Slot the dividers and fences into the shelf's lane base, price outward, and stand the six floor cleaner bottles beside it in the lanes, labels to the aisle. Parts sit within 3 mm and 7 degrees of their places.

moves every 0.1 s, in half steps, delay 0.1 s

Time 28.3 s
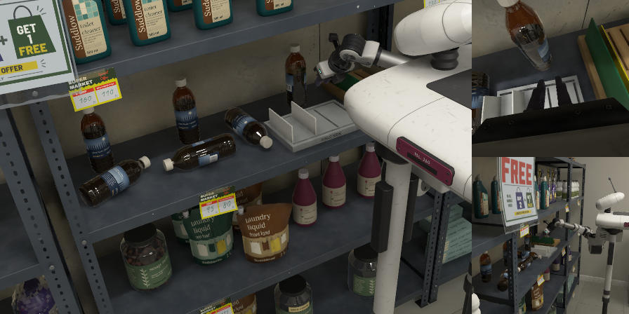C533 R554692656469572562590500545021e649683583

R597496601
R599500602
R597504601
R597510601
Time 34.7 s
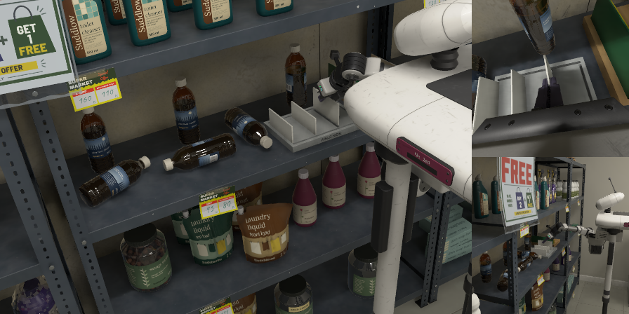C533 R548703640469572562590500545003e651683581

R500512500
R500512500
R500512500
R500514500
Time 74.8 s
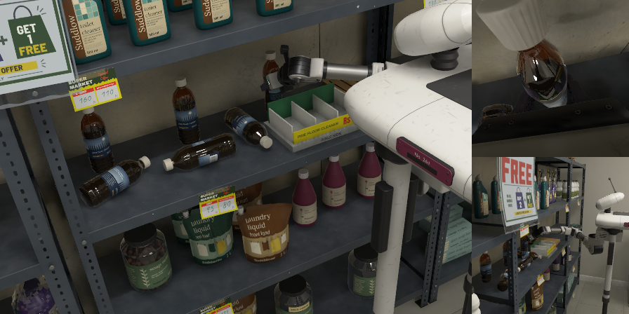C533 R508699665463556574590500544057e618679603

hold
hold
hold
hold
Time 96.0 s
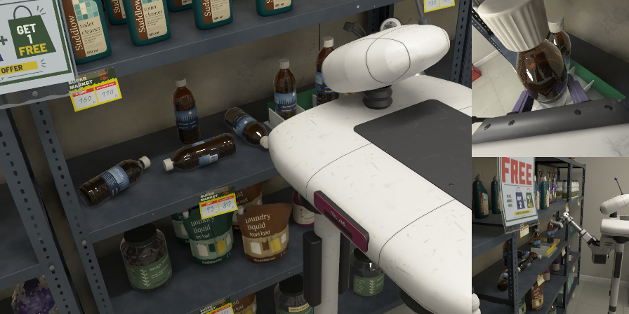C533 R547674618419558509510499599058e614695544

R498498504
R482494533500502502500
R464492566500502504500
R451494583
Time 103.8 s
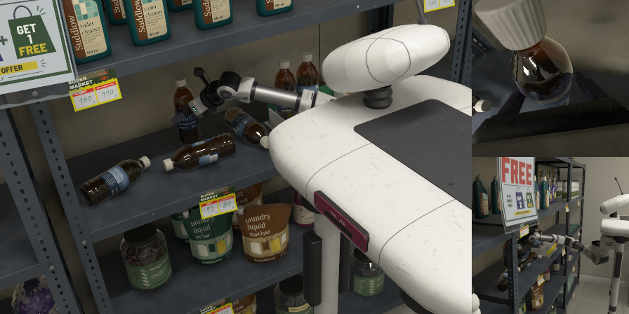C533 R437699627431557545554500584081e562686574

R500500500500500500469
hold
hold
hold
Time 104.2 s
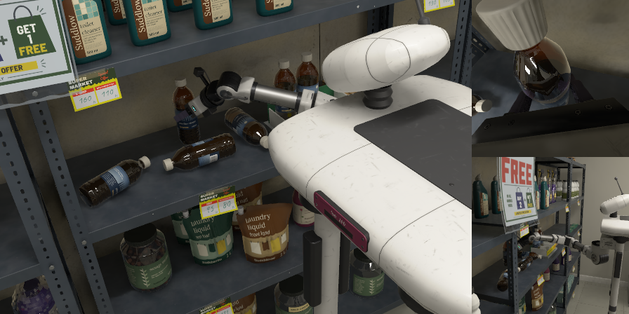C533 R437699627431557545554500584064e562686574

hold
hold
hold
hold
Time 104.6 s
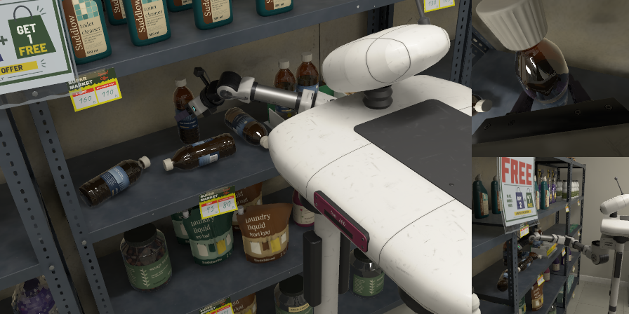C533 R437699627431557545554500584059e562686574

hold
R504474500
R510446499
R529428490502496500500
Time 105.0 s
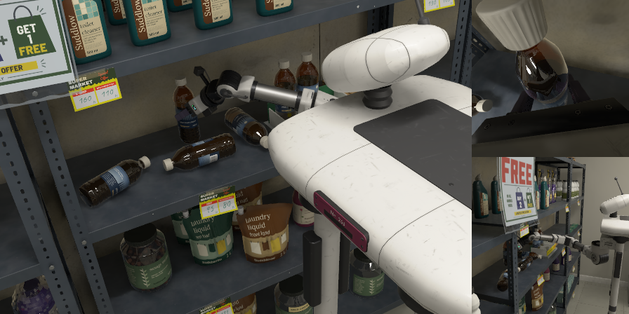C533 R438695627431558544554500584059e562683574

R555434479502494502500
R590444469500492502500
R612446462500490502500
R627452457500488502500
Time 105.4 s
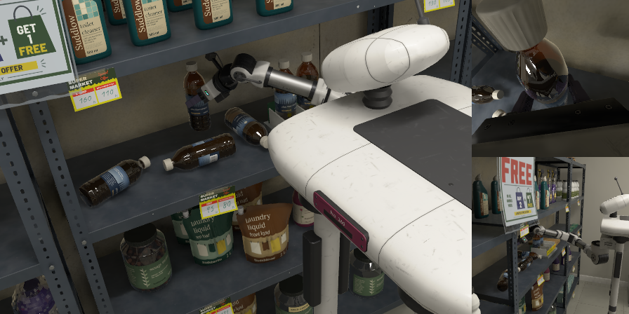C533 R454683622429557541550500587059e576681569

R631456455500486502500
R633464457500486502500
R635466457498486500500
R636472459498488500500
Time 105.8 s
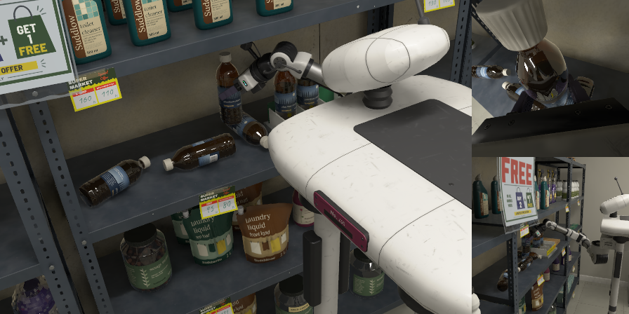C533 R480676613425557534542501591059e596685559

R638476463498488500500
R640482474500486500500
R641484486500486500500
R642490504500488500500
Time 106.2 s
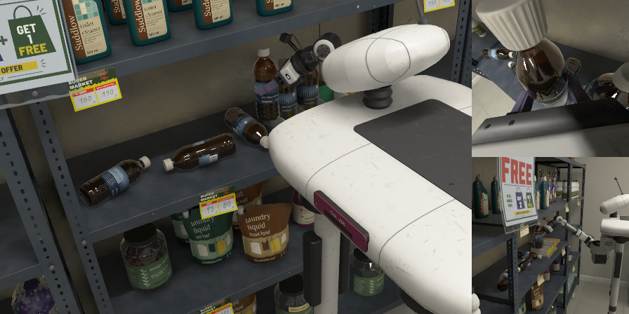C533 R508672608423558527534502594059e610692548

R643494520500488500500
R638498538500488500500
R633502551502488502500
R623506563502490502500
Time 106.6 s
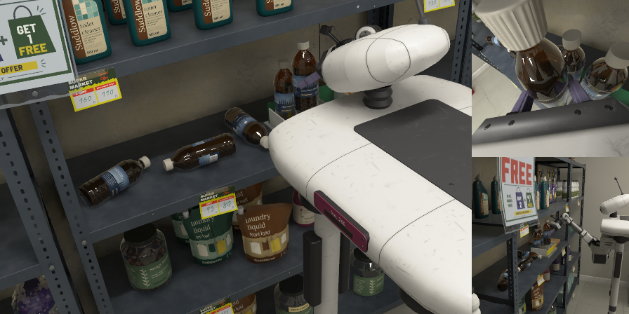C533 R536672615422559520526502597059e615696542

R612508568502492502500
R589506561502494500500
R562504547502494500500
R531500528
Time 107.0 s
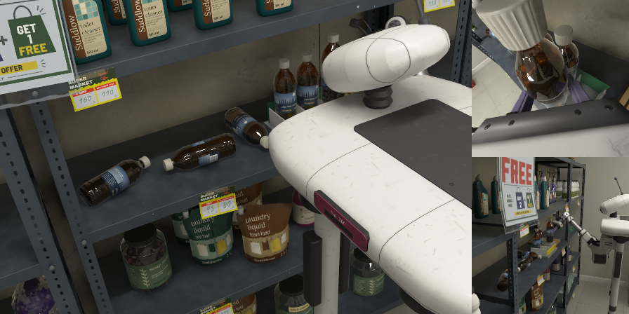C533 R555674627420558516521501598059e613694545

hold
R502498502
hold
hold
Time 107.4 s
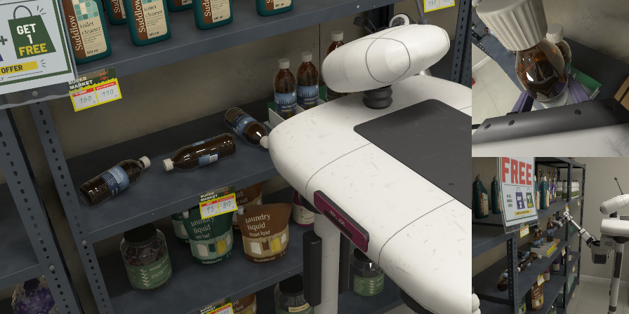C533 R556674629420558516520500598059e612693546

R500496498500500502500
R500496498
hold
hold
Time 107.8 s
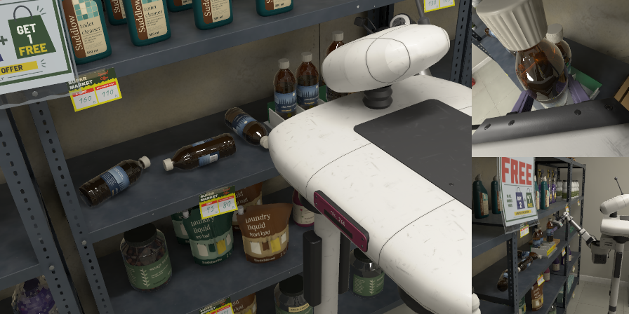C533 R556674628420558516520501598059e612693546

R506498536502504500500
R510496573502506500500
R499496588
R486496579
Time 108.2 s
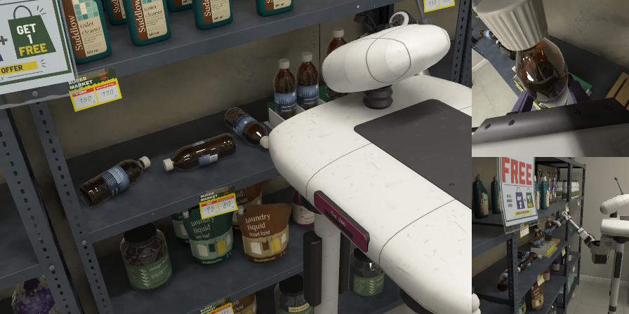C533 R557674640420558518523500597059e606688552

R477498559500498500500
R478504541500496500500
R485526521
R494550508
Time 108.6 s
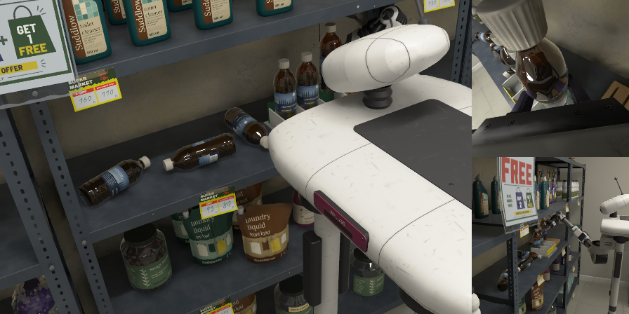C533 R553676649420558517521500598059e596683559

R502572500
R502578500
R500566500
R500544500
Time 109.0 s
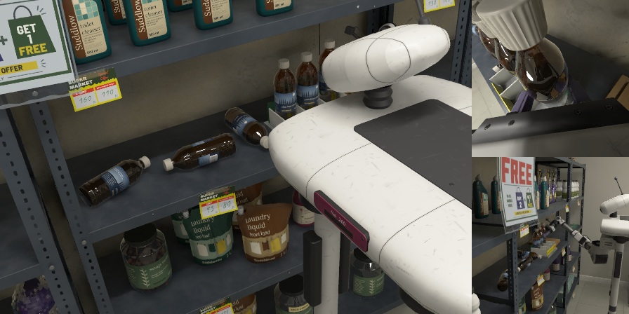C533 R553691649420558517521500598059e600694557

R500518498
hold
hold
R500498500500500500500
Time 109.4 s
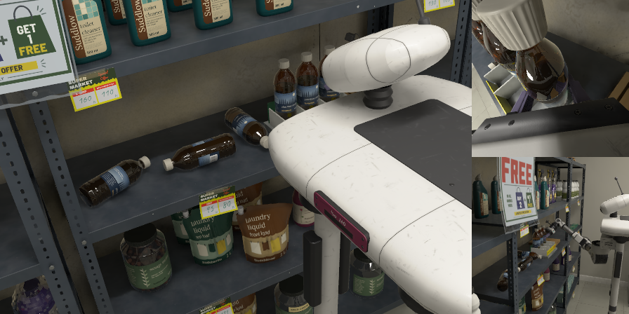C533 R553693649420557517521500598059e601696557

hold
hold
hold
hold
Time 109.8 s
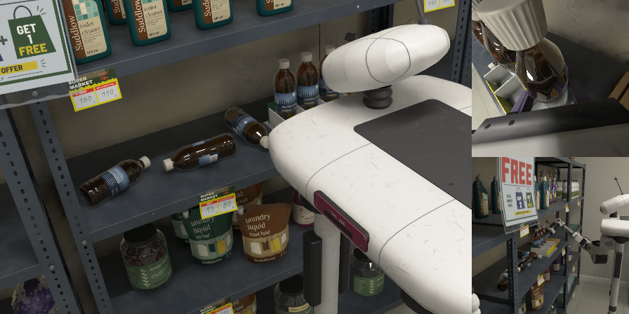C533 R553693649420558517521500598059e601696557

hold
hold
hold
R500498500500500500522
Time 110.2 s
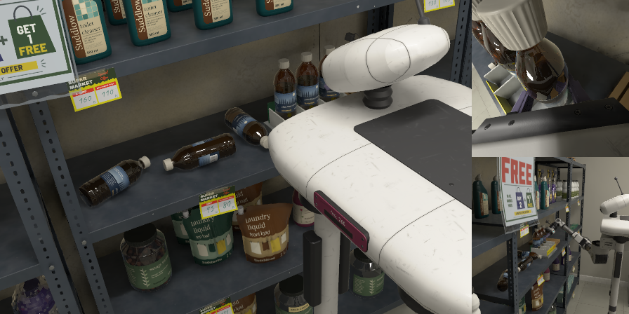C533 R553693649420558517521500598059e601696557

R500500500
hold
hold
hold
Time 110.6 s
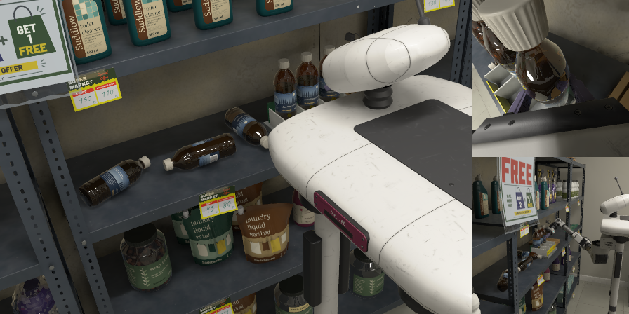C533 R553693649420558517521500598081e601696557

hold
hold
hold
R526484493498500500500
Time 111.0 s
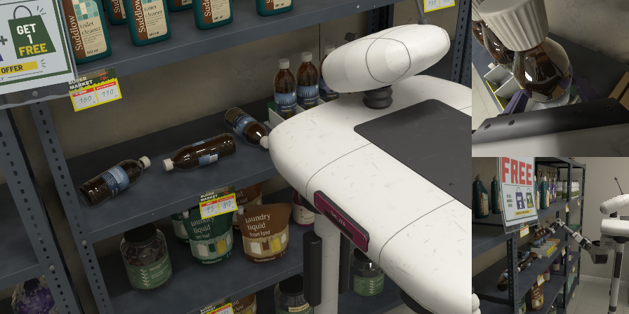C533 R553693649420558517521500598081e601696557

R553468487
R565462482
R555470479500496498500
R542492468500490494500
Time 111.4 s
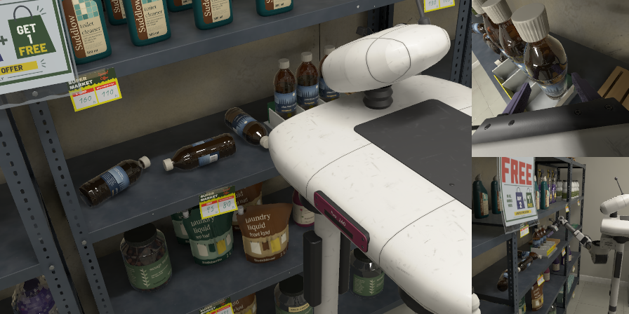C533 R564687646420558516520500598081e603691555

R529512453501484490500
R520536431501474482500
R511546416503464476500e536516466
R495542412506458470500
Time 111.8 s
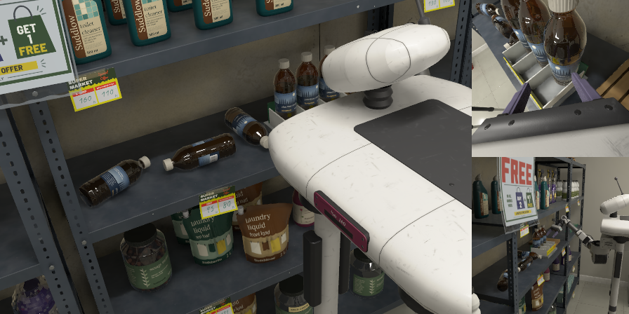C533 R568692634426567504503497600081e608693550

R483534417506454468500
R470522426508450466500
R462512434512450465500
R455506441516450465500e520370461
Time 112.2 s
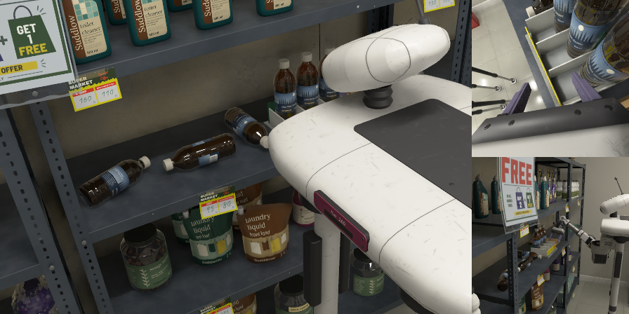C533 R563697618444582487470494595081e611692547

R453502449518450465500e515334453
R455504451518450467500e498368468
R444504459522450469500e486438493
R442506469525450473500e484466505
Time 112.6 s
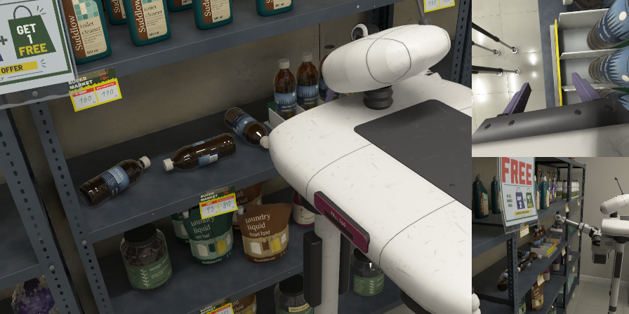C533 R553699608470594484437493578081e612668541

R441502473527450473500
R439500477529450476500
R435498482529452480500
R431498488531450482500
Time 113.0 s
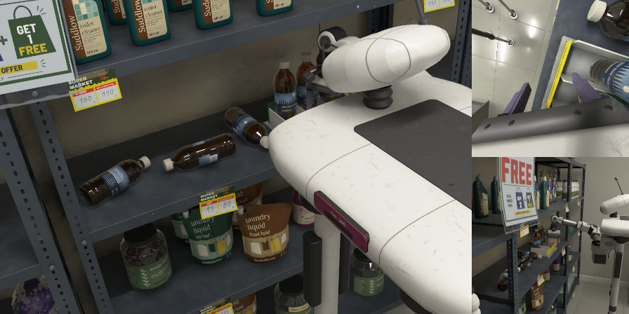C533 R541699603491600497413493549081e608663543

R428496492533450484500
R426496496533450486500e477498523
R426494500533450490500e479506525
R424494502534450494500
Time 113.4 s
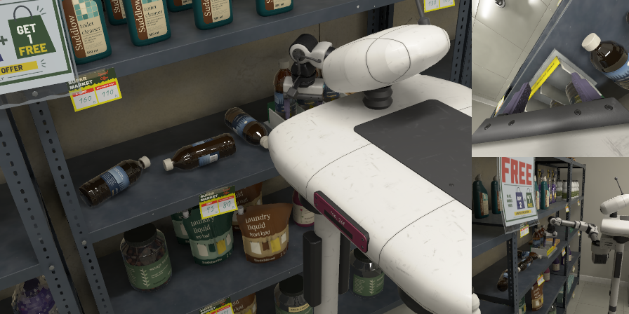C533 R526698602498598519401495514081e603661547

R422494506534450496500
R419498508534448498500
R417502510534448502500
R421510512532450506500
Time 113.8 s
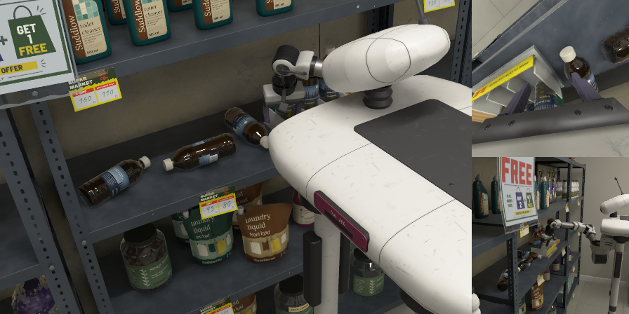C533 R509697603488591540403498477081e600663551

R429514512530452508500
R445520511524460507500
R461520510518472507500
R478512505508486504500
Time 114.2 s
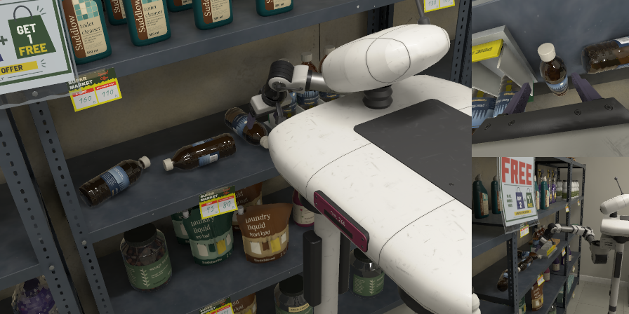C533 R497701605472582549413500450081e600670554

R492504502502494502500
hold
hold
hold
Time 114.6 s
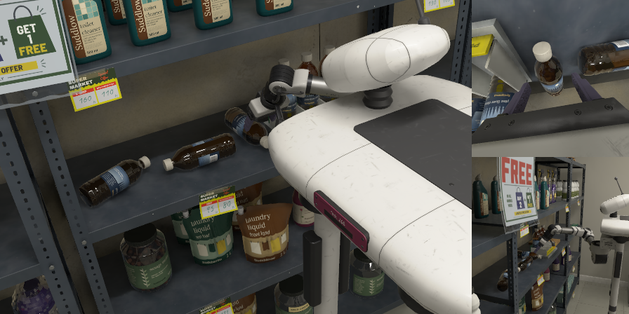C533 R496701606470582549415499448081e600671554

R478508531500502500515
R459514560
R456524572500502502500
R468532564498502504500
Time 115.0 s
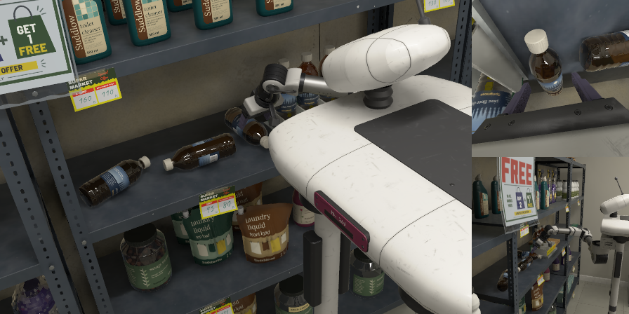C533 R490704615470582549414499449081e593672559

R477546555498502504500
R479556549498500504500
R482554539
R486542527
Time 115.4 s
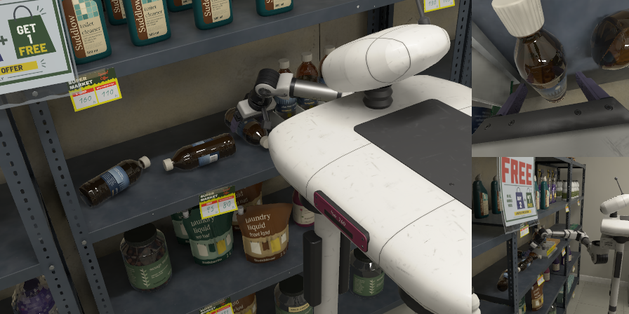C533 R486714625468582547414496449096e588678564

R491522514
hold
hold
hold
R500502500500500500460
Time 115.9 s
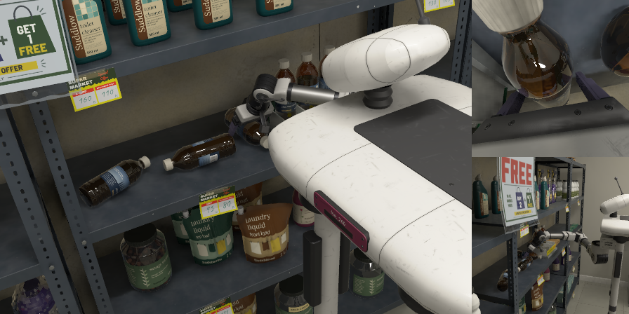C533 R485717626468582548414496449096e587679564

R500502500500500500460
R500500500500500500460
hold
hold
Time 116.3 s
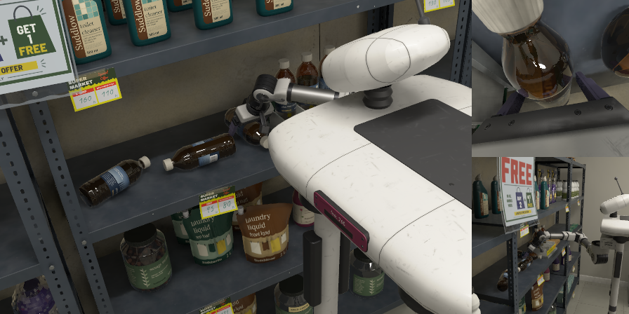C533 R485717626468582548414496449086e587680564

R500500500500500500464
hold
hold
hold
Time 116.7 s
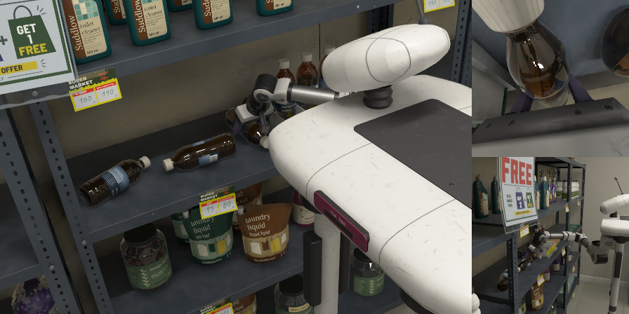C533 R485717627468582548414496449060e587679564

hold
hold
hold
R500472500
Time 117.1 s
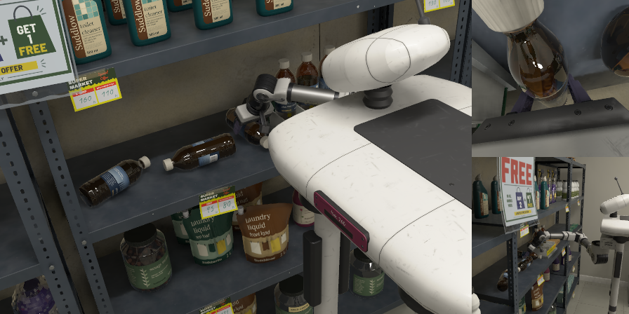C533 R485717626468582548414496449060e587679564

R500446496500502500500e496478498
R505430484500510502500e496470496
R510436466498518502500e500464492
R519442445494532504500
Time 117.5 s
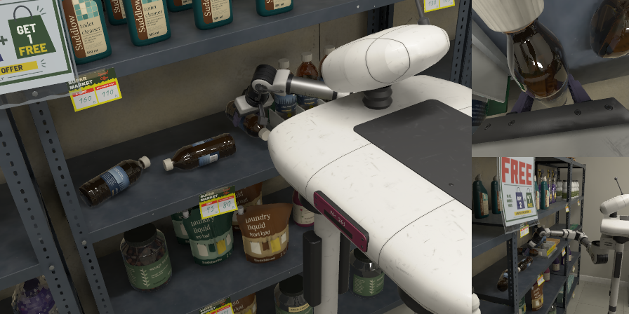C533 R486706624471582549411495455060e586674564

R528446425490544505500
R537452416488552507500
R543454416487554509500
R550458421487556509500
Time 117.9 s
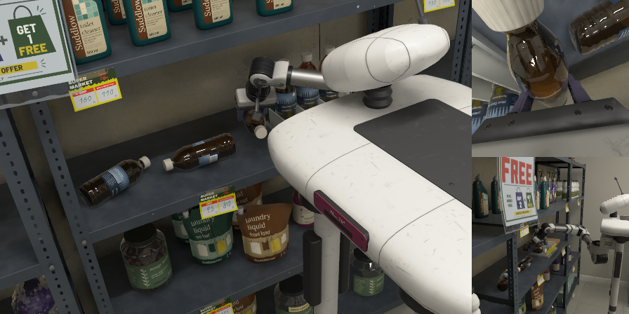C533 R493697608484585550401488488060e589664559

R556460425485556511500
R560464431485556513500
R564466437485558513500
R565470445483558513500
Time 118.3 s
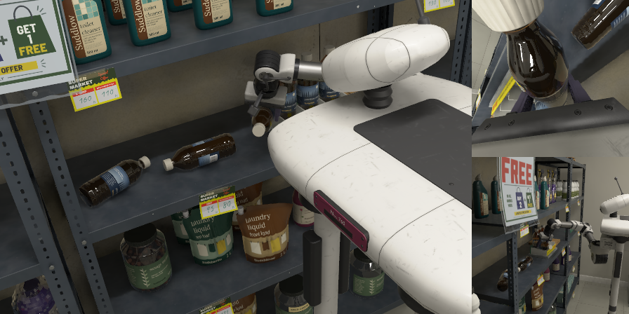C533 R505690594496589545406481528060e594656552

R565474453481558515500
R564480463481556519500
R562482473481556521500
R557484481479556523500
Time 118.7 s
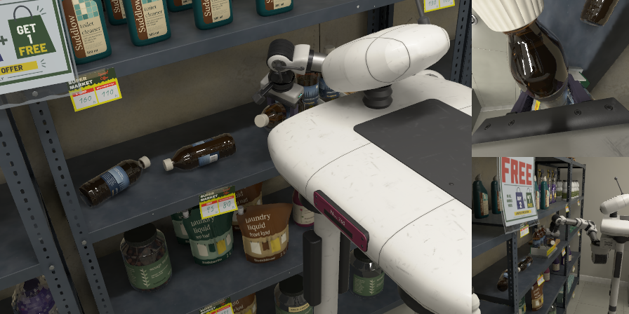C533 R517686586500594533428477565060e602655545

R553486489479554525500
R548490499481554527500
R546490505482554529500
R542490510484552531500
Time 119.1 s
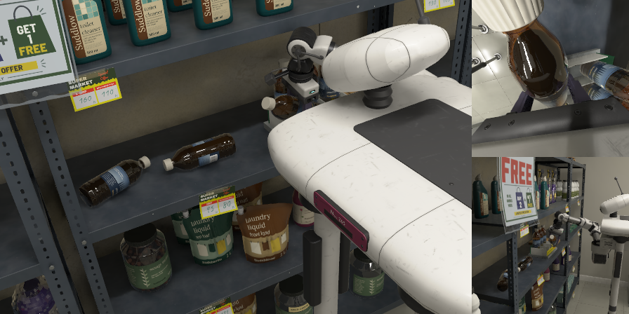C533 R527684586492598520462478590060e609658539

R537490514486552531500
R535492520488552533500
R531490526492550536500
R530490530496550536500
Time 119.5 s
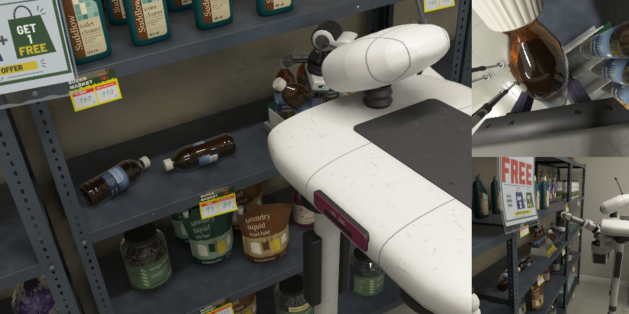C533 R534683590475595517502483598060e617664533

R528490532498550536500
R528490534500552536500
R530488536504552534500
R530488538508552534500
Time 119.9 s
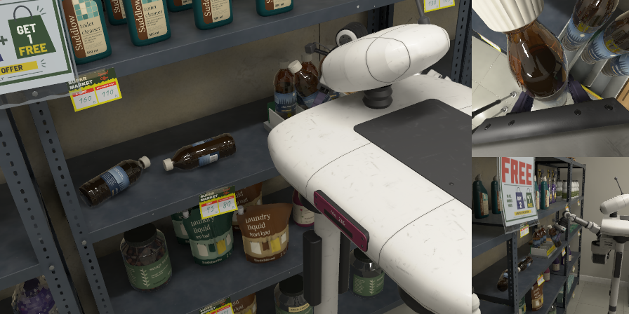C533 R540681597460587529541489590060e623671525

R530486538512550535500
R530486540516550533500
R530486540518552531500
R530486538520550529500
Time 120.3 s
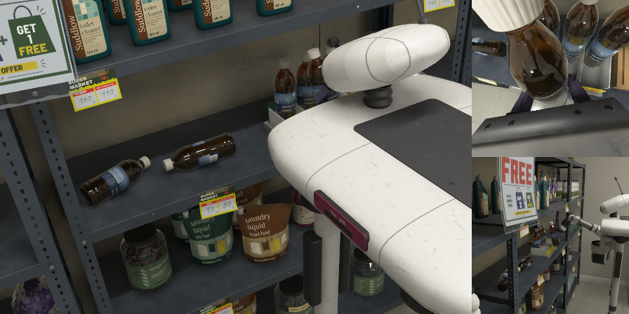C533 R546679605456572553572494569060e628676516

R530486536521546525500
R526490529517538519500
R519492521513528513500
R509494511508516506500
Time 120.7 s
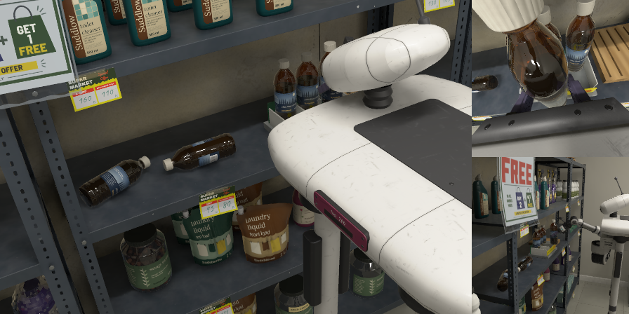C533 R551677611463559572589500546060e631678510

R504496502504506502500
hold
hold
hold
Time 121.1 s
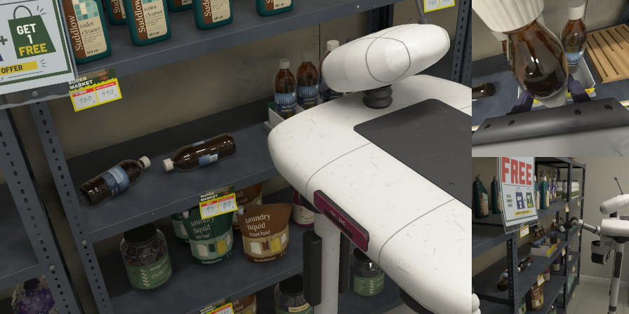C533 R551677612464557574590500544060e631678509

hold
hold
R518490531
R539484564
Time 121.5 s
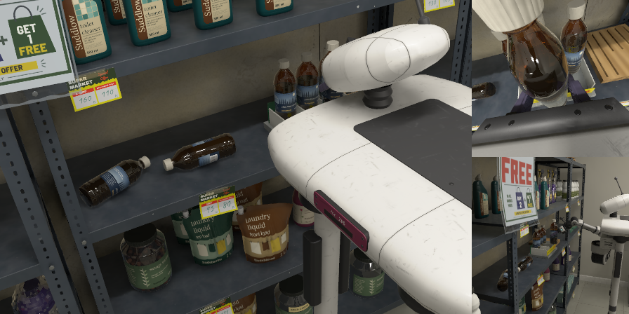C533 R552677613464557574590500544060e631678510

R550486583
R546490579
R536496566
R525508549
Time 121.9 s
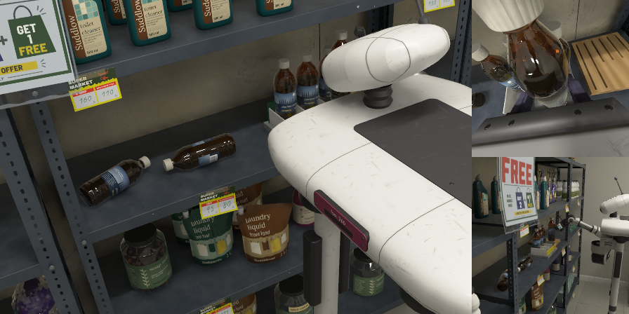C533 R561675629464558573590500544060e628679518

R514532529
R505554512
R502574502
R500580500
